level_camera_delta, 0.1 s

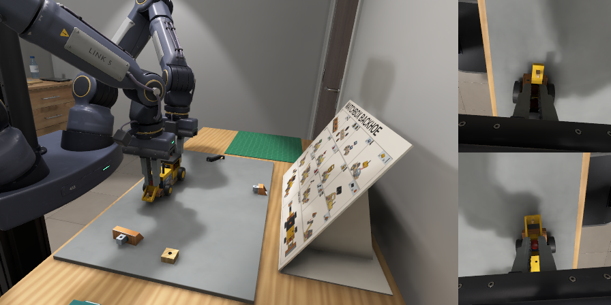R -165 303 597, 2 99 10, -98 0 21, 10. L -136 302 734, -2 99 -11, 98 0 -21, 11. Base. Camera 369, 2 35 94, 100 -7 0

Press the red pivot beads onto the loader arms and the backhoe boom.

R499496499500500500490 L500496500500500500489 B500500500
